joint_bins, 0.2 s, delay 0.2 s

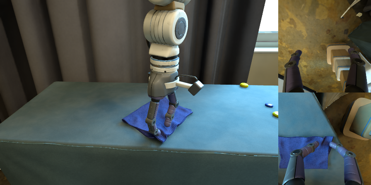R joints 32 100 -77 113 -44 -8 0, 156 -546 33, 0 0 -100, -19 98 0, 28, tips 0 -24 146, 0 21 147. L joints 85 -6 -10 12 60 -100 37, 559 279 223, 0 0 -100, 0 -100 0, 126, tips 0 75 146, 0 -74 147. Torso joints 509. Camera -123 -257 320, 71 -56 -44, -63 -78 -3

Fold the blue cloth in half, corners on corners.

127 130 127 133 130 126 130 63 128 128 128 128 128 128 128 128 128 128 128 128 128 255 128 128 128 128 128 128 128
